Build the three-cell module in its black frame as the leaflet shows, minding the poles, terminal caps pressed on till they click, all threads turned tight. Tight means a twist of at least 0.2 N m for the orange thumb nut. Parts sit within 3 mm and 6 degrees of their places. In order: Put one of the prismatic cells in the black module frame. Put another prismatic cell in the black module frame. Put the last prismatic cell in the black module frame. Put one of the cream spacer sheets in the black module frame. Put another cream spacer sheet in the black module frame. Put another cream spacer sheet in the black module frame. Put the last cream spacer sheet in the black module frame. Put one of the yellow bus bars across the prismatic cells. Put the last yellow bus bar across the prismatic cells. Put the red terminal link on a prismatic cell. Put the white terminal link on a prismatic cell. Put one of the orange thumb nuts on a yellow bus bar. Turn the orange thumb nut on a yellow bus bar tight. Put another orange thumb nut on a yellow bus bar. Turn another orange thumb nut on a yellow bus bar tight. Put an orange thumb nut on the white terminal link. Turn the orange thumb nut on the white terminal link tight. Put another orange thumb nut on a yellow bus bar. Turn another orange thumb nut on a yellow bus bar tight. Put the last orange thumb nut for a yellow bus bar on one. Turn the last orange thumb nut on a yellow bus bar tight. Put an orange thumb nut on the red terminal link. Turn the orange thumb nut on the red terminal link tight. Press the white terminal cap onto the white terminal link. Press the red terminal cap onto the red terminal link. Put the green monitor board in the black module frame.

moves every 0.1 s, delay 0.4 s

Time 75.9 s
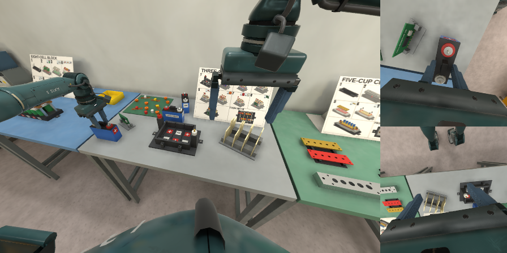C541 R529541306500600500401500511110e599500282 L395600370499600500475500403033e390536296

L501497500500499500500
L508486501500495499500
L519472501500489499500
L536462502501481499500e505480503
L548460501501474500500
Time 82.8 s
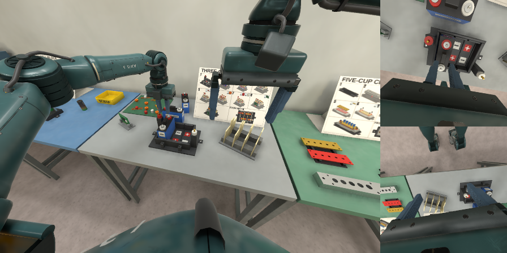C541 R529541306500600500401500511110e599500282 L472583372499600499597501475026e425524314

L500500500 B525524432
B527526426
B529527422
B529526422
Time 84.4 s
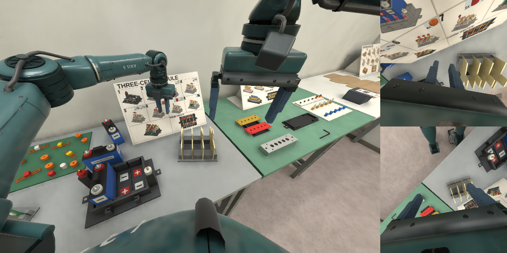C541 R529541306500600500401500511110e599500282 L472583372499600499597501475026e425524314

hold
L497499500500499500512
L480495498500492500500
L460490496500483500500
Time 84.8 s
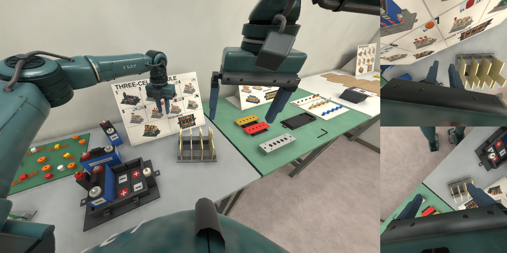C541 R529541306500600500401500511110e599500282 L472583372499600499597501475026e425524314

L444487495500477500500
L439485495500475500500
L439485495500475500500
L439485494500475500500
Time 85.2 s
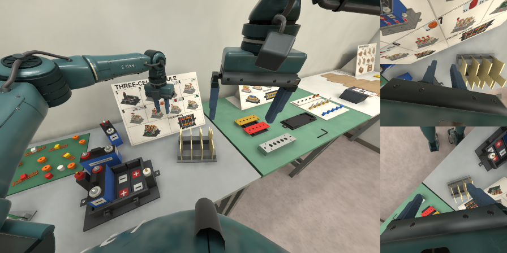C541 R529541306500600500401500511110e599500282 L469582372499600499598501479038e423524313

L439486494500475500500
L438486494500474500500
L438489495500474500500e477497479
L439495495500475500500e480499481
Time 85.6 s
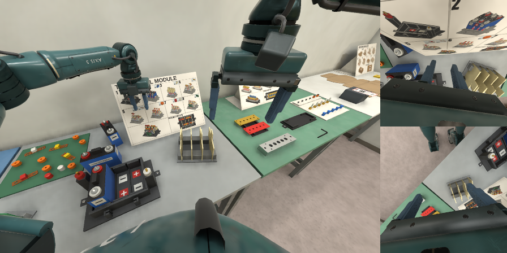C541 R529541306500600500401500511110e599500282 L445577370499600500599501514038e407522306

L451510495500480500500
L465525496500486500500
L481533498500492501500
L493534500
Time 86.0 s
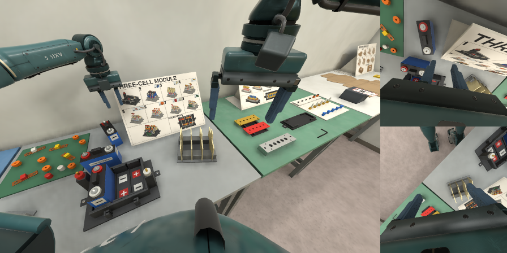C541 R529541306500600500401500511110e599500282 L419571368500600500587500550038e395521296

L500534500
L500531500500500500500
L500519500
hold
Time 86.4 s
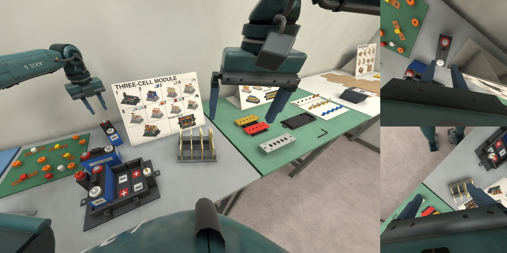C541 R529541306500600500401500511110e599500282 L403579366500600500574500568038e389525292

hold
hold
hold
L499510500
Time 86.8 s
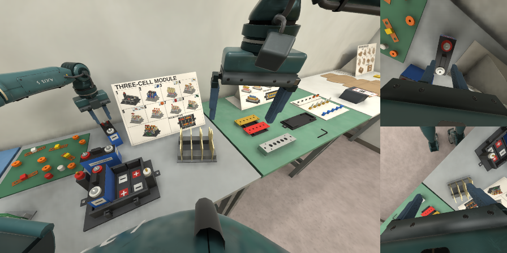C541 R529541306500600500401500511110e599500282 L403591366500600500573500568038e388529292

L499519500
L499523499
L500519500
L500511500
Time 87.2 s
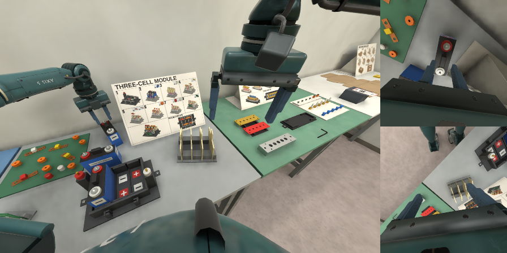C541 R529541306500600500401500511110e599500282 L403591366500600500573500568038e388529292

L500504500500500500462
hold
hold
hold
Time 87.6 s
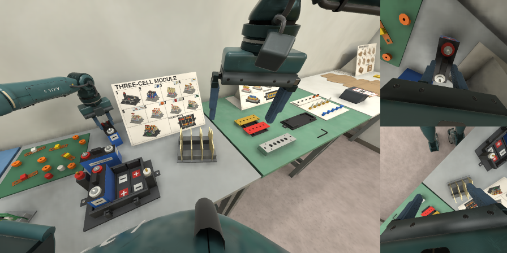C541 R529541306500600500401500511110e599500282 L403600366500600500573500568038e388532293

hold
hold
hold
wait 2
L500500500500500500500
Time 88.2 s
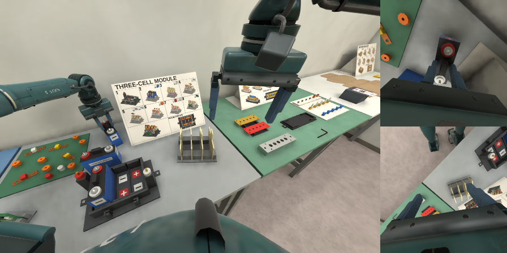C541 R529541306500600500401500511110e599500282 L403600366500600500573500568027e388533293

L500497500
L501483500
L502465498500501500500
L509448491501502500500e495479491
L517441482501503500500e491478484
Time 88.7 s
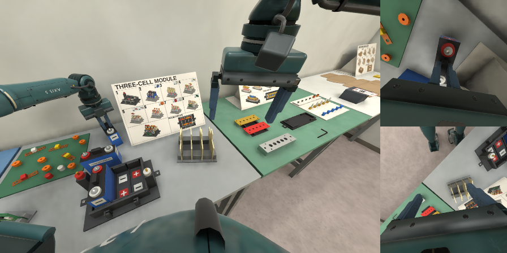C541 R529541306500600500401500511110e599500282 L403600366500600500573500568014e388532293

L524444474501504499500e489481482
L528451468500506499500e489485481
L533467461500507499500e488492480
L539481455500507500500e488497481
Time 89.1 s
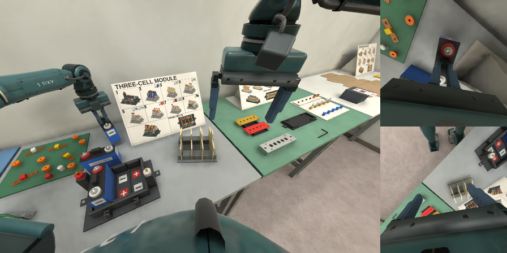C541 R529541306500600500401500511110e599500281 L404589364499600499574501567014e388528291

L542490451500508500500e489500483
L542492451500508500500e492500487
L542493451500508499500e495498490
L542493452500508499500e498497495
